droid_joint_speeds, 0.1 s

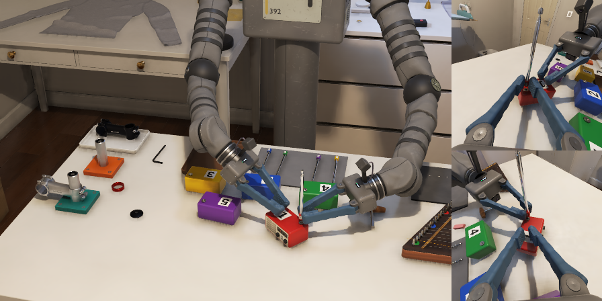R joints 50 -2 -30 48 -132 72 -81, 707 102 75, 23 79 -57, 96 -28 0, 9. L joints 41 29 -38 55 -71 58 -105, 727 167 79, 51 -83 -23, -86 -52 0, 10. Camera 1902 357 1002, -81 -26 -53, -29 96 -4

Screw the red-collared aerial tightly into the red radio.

[-0.02, 0.02, 0.01, -0.03, 0.03, -0.01, -0.06, 0.92, -0.04, 0.00, 0.02, 0.00, 0.00, -0.02, -0.10, 0.94]
